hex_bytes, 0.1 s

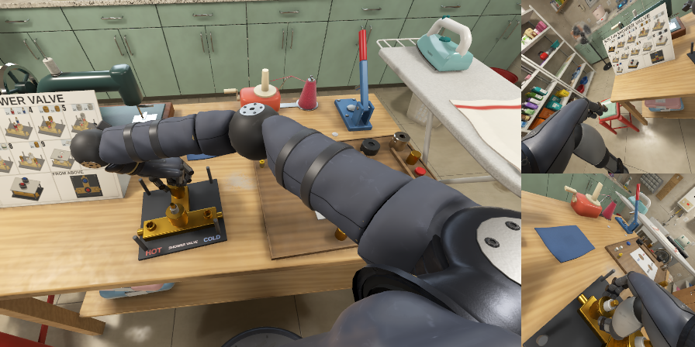R -231 512 395, 0 100 0, 86 0 52, 31, tips 13 24 124, 24 69 125, 6 69 125, -10 43 56, -22 42 51. L -524 280 -101, 0 100 0, 65 0 -76, 96, tips 15 12 123, 21 -106 124, 4 -106 125, -13 -107 122, -28 -104 102. Base. Head -30 50. Camera 594, 0 77 64, 100 0 0

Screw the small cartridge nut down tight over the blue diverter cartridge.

800800800800800800D52800800800800800800800800800800800800800800800800800800800800800000800800800800800800800800800800800800800800800800800800800800
